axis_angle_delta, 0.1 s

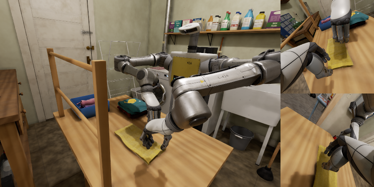R 593 139 895, 10 0 -99, 32 95 3, 32, tips 15 27 134, 25 74 136, 7 75 136, -11 75 131. L 686 257 891, -14 -4 -99, -32 95 0, 32, tips 15 -27 134, 25 -75 136, 7 -75 135, -12 -75 131. Base. Camera 1026 521 1252, -63 -69 -34, -75 66 4

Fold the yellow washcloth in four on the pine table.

right position: 0.5 2.8 -1.1; rotation: -0.07 0.06 1.00 6.0; gripper: 3.2; thumb: 0.0 0.0 0.0
left position: 0.8 -0.3 -0.9; rotation: -0.24 -0.01 -0.97 6.2; thumb: 0.0 0.1 0.1; middle: 0.0 0.0 0.1; ring: 0.0 -0.1 0.0
base: 0.0 0.0 0.0
